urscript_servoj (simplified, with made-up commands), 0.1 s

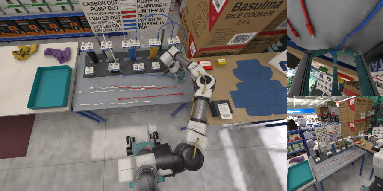R joints 101 35 -114 56 -105 100 -137, 636 -445 771, -24 -59 -77, 93 -38 0, 6, tips 0 -15 199, 4 4 197, -6 4 197. Torso joints 239. Base. Camera 160 -16 1735, 35 -5 -93, -16 -99 0
servoj([1.7617, 0.6159, -1.9861, 0.9848, -1.8361, 1.7380, -2.3954])
rq_move(247)
set_thumb([0.000, -0.015, 0.199])
set_index([0.004, 0.004, 0.197])
set_middle([-0.006, 0.004, 0.197])
set_torso([0.239])
set_base([0.000, 0.000, 0.0000])

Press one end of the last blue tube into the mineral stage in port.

servoj([1.7613, 0.6148, -1.9865, 0.9841, -1.8364, 1.7381, -2.3952])
rq_move(255)
set_thumb([0.000, 0.001, 0.193])
set_index([0.002, -0.005, 0.195])
set_middle([-0.001, -0.006, 0.193])
set_base([0.000, 0.000, 0.0003])
